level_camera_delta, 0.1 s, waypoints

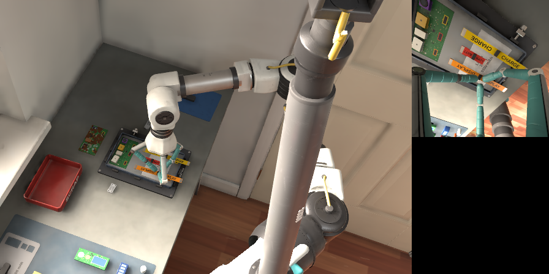R 4 1249 680, 0 99 -13, 95 -4 -30, 12, tips 0 -12 168, 10 6 167, -11 6 167. Camera 2037, 10 83 55, 99 -11 0

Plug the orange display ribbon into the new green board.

R500509500500500500499t500500500i500500500m500500500
